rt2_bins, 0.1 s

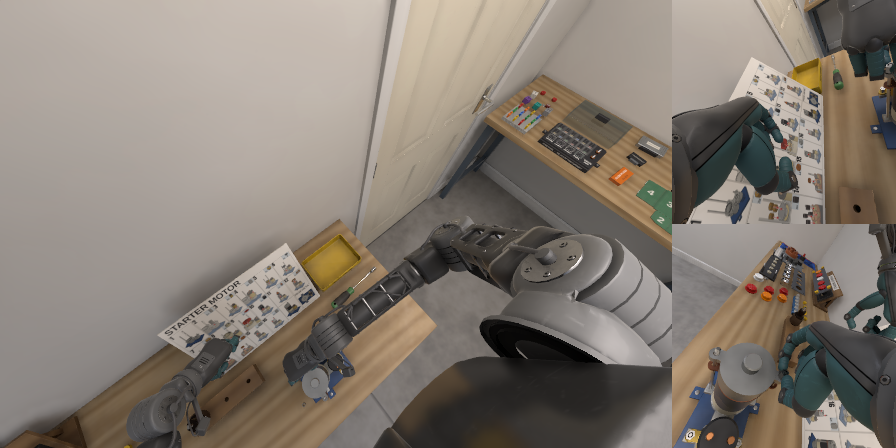R 233 50 198, -7 2 -100, 34 94 0, 0, tips 13 37 106, 24 55 109, 6 44 70, -10 41 62. L 401 161 232, 0 0 -100, -34 94 0, 13, tips 17 -27 106, 18 -67 108, 6 -44 74, -10 -40 66. Base. Camera 200 -46 1026, 28 -32 -90, -75 -66 0

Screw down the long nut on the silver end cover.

0 128 128 128 128 128 128 255 129 128 128 128 128 128 128 128 128 128 128 128 128 128 128 128 128 128 219 128 128 128 128 128 128 128 128 128 128 128 128 128 128 128
